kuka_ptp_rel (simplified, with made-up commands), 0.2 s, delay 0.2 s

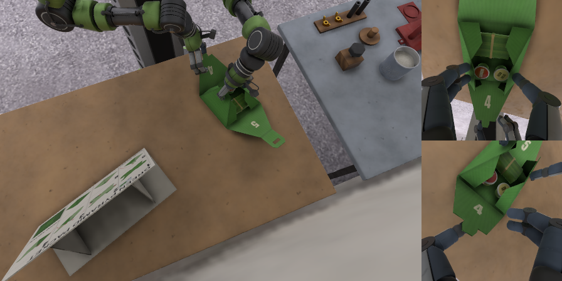R joints -46 -25 125 17 -79 79, 314 -13 845, 56 2 -83, 62 -68 40, 47, tips 0 -33 129, 12 31 130, -12 31 131. L joints -21 7 98 37 -95 121, 448 7 855, -12 5 -99, 0 -100 -5, 73, tips 0 46 145, 12 -45 147, -12 -45 147. Torso joints 653. Base. Camera 733 -329 1655, -22 19 -96, 61 79 2

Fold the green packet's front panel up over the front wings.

R: PTP_REL {A1 1.38, A2 0.01, A3 -1.24, A4 -0.05, A5 6.49, A6 2.03}
L: PTP_REL {A1 -0.01, A2 -0.03, A3 0.06, A4 -0.01, A5 -0.01, A6 0.02}
L: GRIP(72.5)
